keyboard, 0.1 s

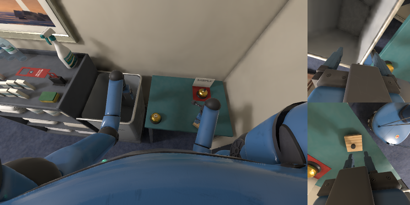R 303 782 289, -1 100 1, -59 0 -80, 33. L -203 740 439, 0 100 0, 99 0 12, 94. Base. Camera 1668, 0 88 48, 100 0 0

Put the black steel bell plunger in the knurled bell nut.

R> d7 f1 s1
